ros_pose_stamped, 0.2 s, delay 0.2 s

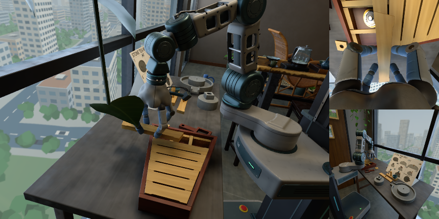R 502 -1 113, 1 0 -100, 90 43 1, 57, tips 0 -38 157, 38 0 157, 0 38 157, -38 0 157. Base. Camera 540 571 482, -11 -88 -46, -99 8 10
pose: {position: {x: 0.5022, y: -0.0008, z: 0.1130}, orientation: {x: 0.535, y: 0.845, z: 0.002, w: 0.005}}
gripper: {position: 0.0566}
thumb: {thumb_x: 0.0000, thumb_y: -0.0377, thumb_z: 0.1569}
index: {index_x: 0.0378, index_y: 0.0000, index_z: 0.1572}
middle: {middle_x: 0.0000, middle_y: 0.0379, middle_z: 0.1568}
ring: {ring_x: -0.0383, ring_y: 0.0000, ring_z: 0.1569}
base: {forward: 0.0000, left: 0.0000, turn_left: 0.000}

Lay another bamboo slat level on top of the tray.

pose: {position: {x: 0.3997, y: -0.0308, z: 0.1034}, orientation: {x: 0.536, y: 0.844, z: 0.000, w: 0.001}}
gripper: {position: 0.0416}
thumb: {thumb_x: 0.0000, thumb_y: -0.0301, thumb_z: 0.1546}
index: {index_x: 0.0250, index_y: 0.0000, index_z: 0.1531}
middle: {middle_x: 0.0000, middle_y: 0.0271, middle_z: 0.1534}
ring: {ring_x: -0.0272, ring_y: 0.0000, ring_z: 0.1537}
